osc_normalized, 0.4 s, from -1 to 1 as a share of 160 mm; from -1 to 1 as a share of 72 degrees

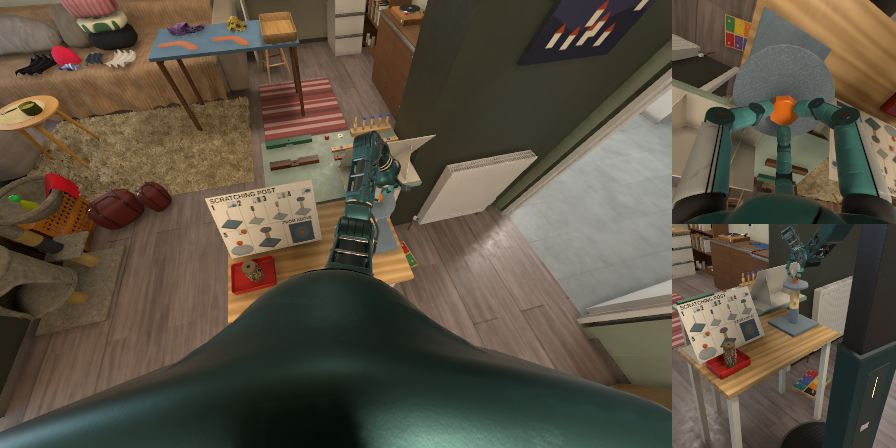R 589 -178 317, 1 1 -100, -12 99 1, 30, tips 0 -23 152, 20 11 151, -20 12 152. Base. Camera 93 -2 972, 50 -2 -87, -4 -100 0

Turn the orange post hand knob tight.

[0.004, 0.000, 0.041, -0.005, 0.000, -0.460, 0.59, 0.000, 0.000, 0.000, 0.001, 0.003, 0.006, 0.007, 0.003, 0.005, 0.000, 0.000, 0.000]
